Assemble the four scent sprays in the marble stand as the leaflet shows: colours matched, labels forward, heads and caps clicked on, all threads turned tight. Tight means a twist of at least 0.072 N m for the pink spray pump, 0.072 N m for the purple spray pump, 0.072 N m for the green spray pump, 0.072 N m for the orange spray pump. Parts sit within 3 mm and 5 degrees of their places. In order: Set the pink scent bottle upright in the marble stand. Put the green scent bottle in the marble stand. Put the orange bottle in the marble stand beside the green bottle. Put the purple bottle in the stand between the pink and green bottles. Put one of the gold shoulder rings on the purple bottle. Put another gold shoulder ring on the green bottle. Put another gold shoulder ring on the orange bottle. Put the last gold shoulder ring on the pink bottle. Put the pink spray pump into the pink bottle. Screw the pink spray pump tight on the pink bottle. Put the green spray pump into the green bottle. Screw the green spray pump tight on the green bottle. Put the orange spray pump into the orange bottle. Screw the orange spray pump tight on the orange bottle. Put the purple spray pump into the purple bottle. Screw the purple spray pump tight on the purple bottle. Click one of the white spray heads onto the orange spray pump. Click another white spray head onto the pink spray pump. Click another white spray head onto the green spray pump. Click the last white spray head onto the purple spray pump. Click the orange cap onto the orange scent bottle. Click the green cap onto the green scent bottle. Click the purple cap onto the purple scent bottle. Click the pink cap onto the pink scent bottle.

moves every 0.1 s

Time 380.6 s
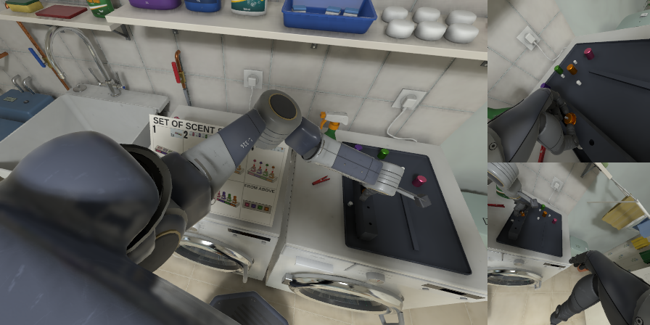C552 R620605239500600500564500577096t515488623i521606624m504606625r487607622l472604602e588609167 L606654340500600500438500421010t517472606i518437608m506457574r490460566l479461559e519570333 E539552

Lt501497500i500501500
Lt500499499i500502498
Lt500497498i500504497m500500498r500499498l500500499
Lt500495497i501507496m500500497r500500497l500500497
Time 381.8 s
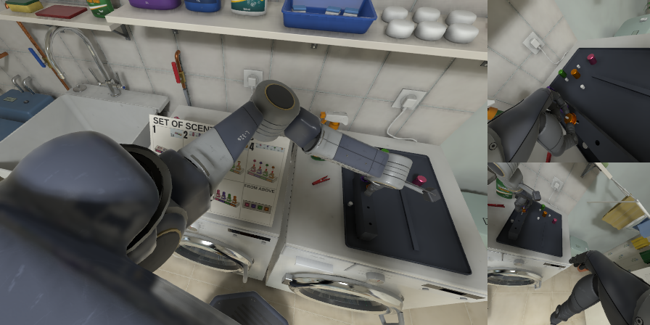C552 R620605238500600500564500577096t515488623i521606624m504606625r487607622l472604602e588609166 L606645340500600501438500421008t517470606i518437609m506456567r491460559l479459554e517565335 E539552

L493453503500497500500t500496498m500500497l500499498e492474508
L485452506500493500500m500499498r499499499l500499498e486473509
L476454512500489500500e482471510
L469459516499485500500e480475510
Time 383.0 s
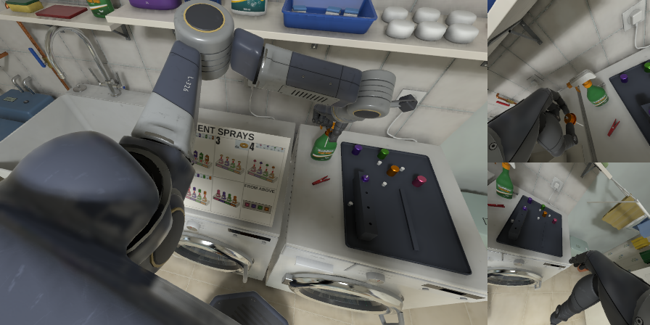C552 R620605238500600500564500577096t515488623i521606624m504606625r487607622l472604602e588609166 L563607362501600500503500400009t517470606i518437609m506455563r490458556l478458551e487538346 E539552

L450503521500481501500e471497504
L450505520500482501500e471499503
L450507520500482501500e471501502
L450509520500482500500
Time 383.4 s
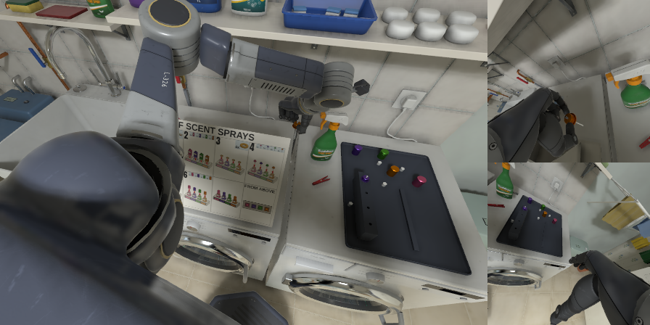C552 R620605239500600500564500577096t515488623i521606624m504606625r487607622l472604602e588609166 L542609372500600500530500405009t517470606i518437609m506455563r490458556l478458551e474538348 E539552

L450510520500481500500
L451510520500479500500
L452510520500477500500t501497499i501509495r500499500
L453510520500476500500
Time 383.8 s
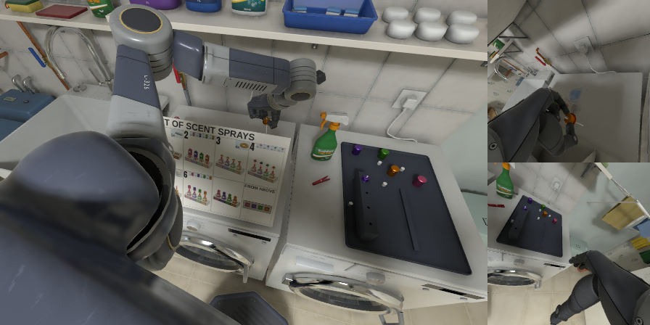C552 R620605239500600500564500577096t515488623i521606624m504606625r487607622l472604602e589609166 L521613381501600500559500419009t517470606i518437609m506455563r490458556l478458551e461541348 E539552

L455511519500476501500e484508499
L457510518500476501500e488506499
L460510516500476500500e489508499
L463510516500476500500e493510500
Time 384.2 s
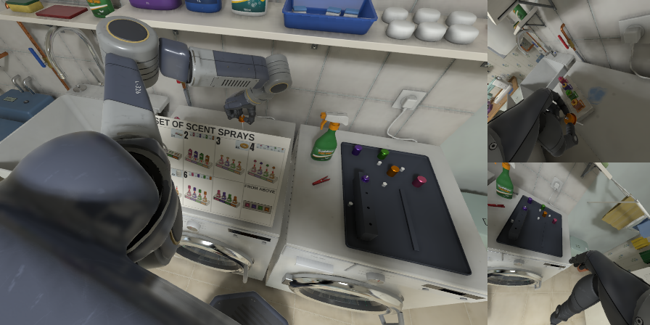C552 R620605239500600500564500577096t515488623i521606624m504606625r487607622l472604602e589609166 L502618389500600500584500446009t517470607i518437609m506455563r490457556l478458551e455545347 E539552

L465510515500476500500e496511501
L466510515500476500500e497511501
L467512514500477500500
L469512513501479501500
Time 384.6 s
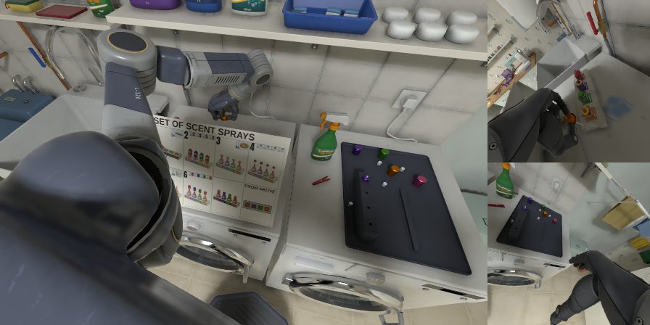C552 R620605239500600500564500577096t515488623i521606624m504606625r487607622l472604602e589609166 L487623396501600500598499479009t517470607i518437609m506455563r490457556l478458551e453550348 E539552

L474513511501482501500
L480513508500485500500
L487512505500490500500
L493509502500495500500
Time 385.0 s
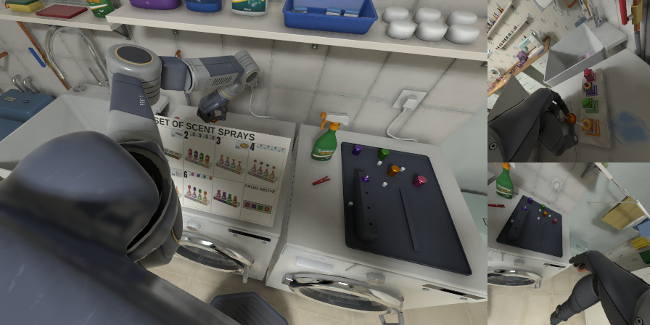C552 R620605238500600500564500577096t515488623i521606624m504606625r487607622l472604602e589609166 L478629400500600500600500502009t517470607i518437609m506455563r490457556l478458551e453556348 E539552

L497505501
hold
hold
hold
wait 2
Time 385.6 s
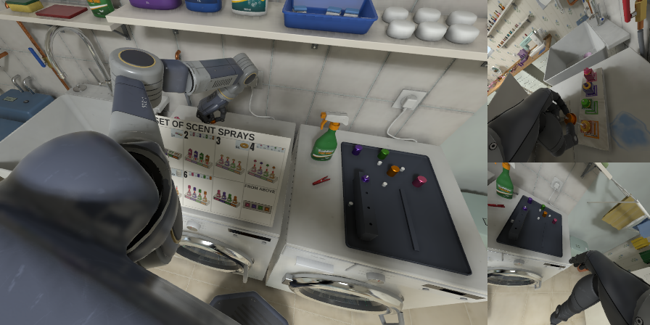C552 R620605238500600500564500577096t515488623i521606624m504606625r487607622l472604602e589609166 L478631401500600500600500503009t517470607i518437609m506455563r490457556l478458551e453557348 E539552

L501499498
Lt500497499i502509494
hold
hold
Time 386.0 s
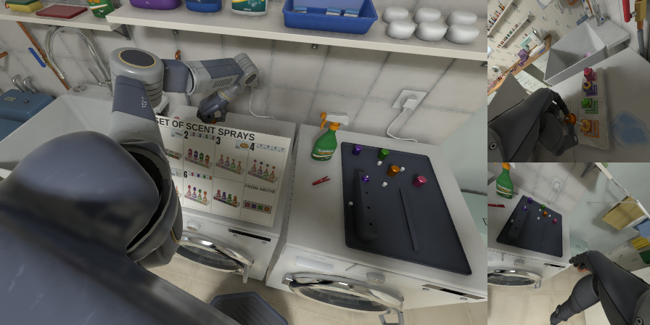C552 R620605238500600500564500577096t515488623i521606624m504606625r487607622l472604602e589609166 L478631401500600500600500503009t517470607i518438608m506455563r490457556l478458551e453557348 E539552

hold
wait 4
L499503498
L498506497
L498510497
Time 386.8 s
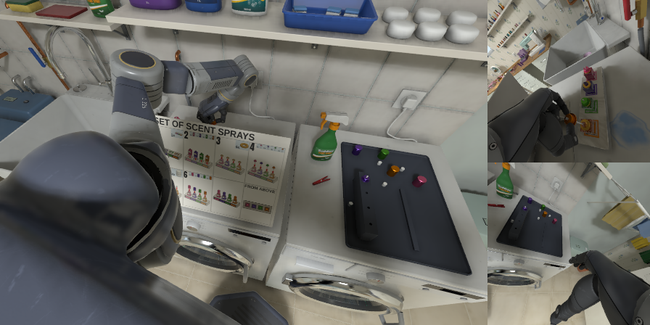C552 R620605238500600500564500577096t515488623i521606624m504606625r487607622l472604602e589609166 L478632400500600500600500503009t517470607i518438608m506455563r490457556l478458551e453558348 E539552

L498512498e503504501
L499514499
L500516499
L500517499
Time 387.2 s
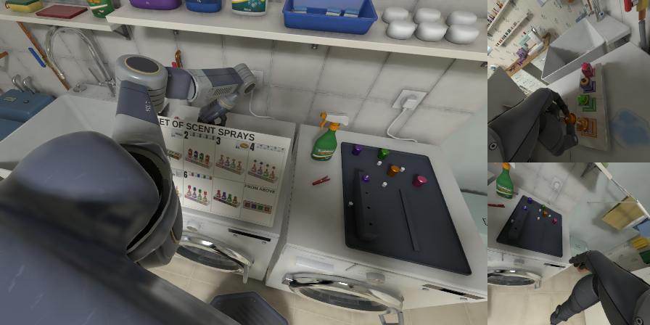C552 R620605238500600500564500577096t515488623i521606624m504606625r487607622l472604602e589609166 L477639400500600500600500503009t517470607i518438608m506455563r490457556l478458551e454561349 E539552

L500515500
L499513500
L499512499
L500510499
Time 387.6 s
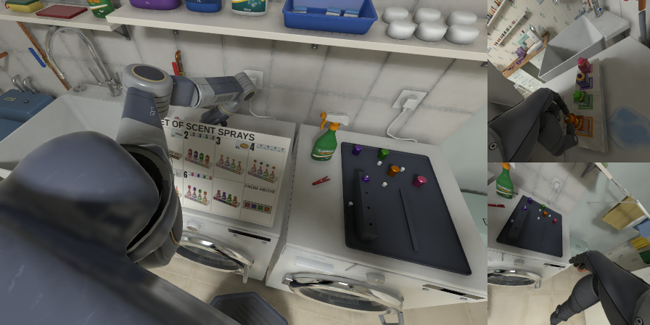C552 R620605238500600500564500577096t515488623i521606624m504606625r487607622l472604602e589609166 L477645400500600500600500503009t517470607i518438608m506455563r490457556l478458551e455565349 E539552

L500507499
L500505499
L499503499
hold
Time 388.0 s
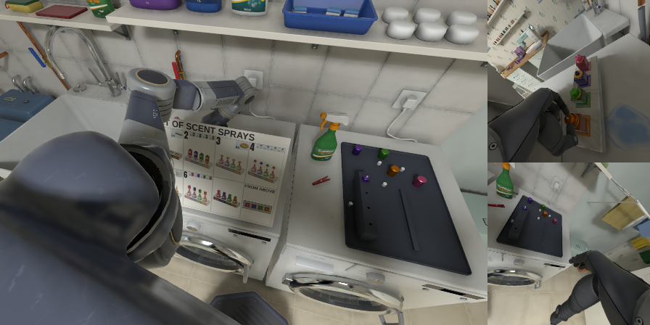C552 R620605238500600500564500577096t515488623i521606624m504606625r487607622l472604602e589609166 L477648400500600500600500503009t517470607i518438608m506455563r490457556l478458551e456567349 E539552

L499500499
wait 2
Li501503499m500500501r500500501l500500501
Lt500502500i500496500m500500502r500501502l500501502
Li500495500m500500503r500501503
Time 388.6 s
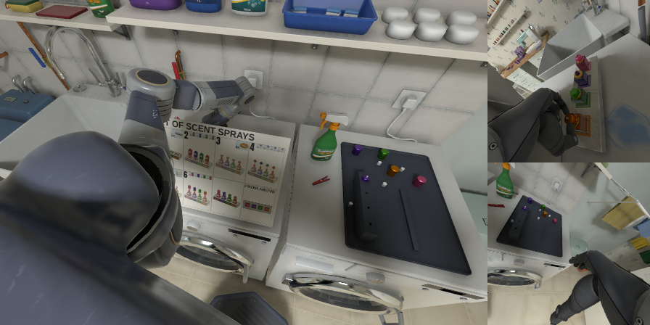C552 R620605239500600500564500577096t515488623i521606624m504606625r487607622l472604602e588609166 L477648401500600500600500503010t517470607i518437608m506455564r490457557l478459552e456567349 E539552

Lt501503500i499496500l501501502
Lm500500502r500500502
Lt502501500m500500502l501500502
Lt502500500i500501500r500500501
